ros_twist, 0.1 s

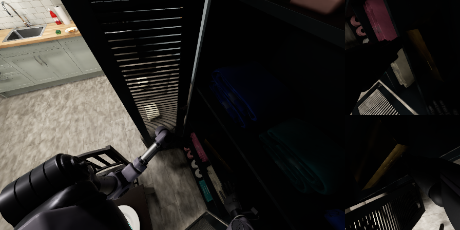R 413 -126 335, 28 95 -17, 47 -28 -83, 30, tips 55 104 75, 30 143 97, 5 153 102, -20 144 98, -44 122 85. L 433 102 336, 4 -98 -17, -53 -17 83, 30, tips 55 -104 74, 30 -143 97, 5 -154 102, -20 -145 97, -44 -122 85. Base. Camera 209 48 1070, 38 37 -85, 70 -71 0

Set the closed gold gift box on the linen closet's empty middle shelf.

right_twist: {linear: {x: -0.076, y: 0.069, z: 0.022}, angular: {x: -0.01, y: -0.02, z: 0.35}}
right_gripper: {position: 0.029}
right_thumb: {thumb_x: 0.000, thumb_y: 0.000, thumb_z: 0.000}
right_index: {index_x: 0.000, index_y: 0.000, index_z: 0.000}
right_middle: {middle_x: 0.000, middle_y: 0.000, middle_z: 0.000}
right_ring: {ring_x: 0.000, ring_y: 0.000, ring_z: 0.000}
right_little: {little_x: 0.000, little_y: 0.000, little_z: 0.000}
left_twist: {linear: {x: -0.123, y: -0.006, z: 0.011}, angular: {x: -0.01, y: -0.02, z: 0.23}}
left_gripper: {position: 0.029}
left_thumb: {thumb_x: 0.000, thumb_y: 0.000, thumb_z: 0.000}
left_index: {index_x: 0.000, index_y: 0.000, index_z: 0.000}
left_middle: {middle_x: 0.000, middle_y: 0.000, middle_z: 0.000}
left_ring: {ring_x: 0.000, ring_y: 0.000, ring_z: 0.000}
left_little: {little_x: 0.000, little_y: 0.000, little_z: 0.000}
cmd_vel: {linear: {x: 0.000, y: 0.000}, angular: {z: 0.00}}
